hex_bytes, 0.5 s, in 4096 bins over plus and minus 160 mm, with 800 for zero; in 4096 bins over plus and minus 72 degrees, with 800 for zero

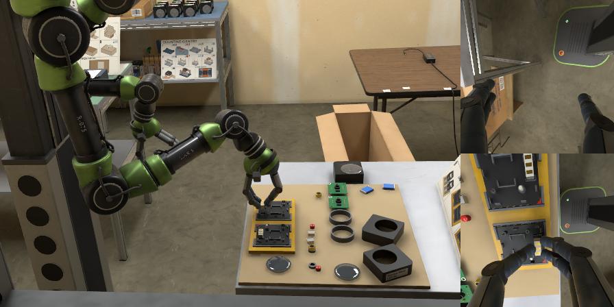R 37 775 1249, 0 100 0, -99 0 11, 6, tips 0 -11 145, 12 13 147, -12 12 147. L -264 781 1537, 33 94 -4, -94 34 11, 126, tips 0 75 145, 12 -74 147, -12 -74 147. Base. Camera 1762, -3 45 89, 100 6 0

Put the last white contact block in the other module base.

80980E8588008007DCFFF8007F680E8007EF7F08007F37F4800800800800800800000800800800800800800800800800800800800
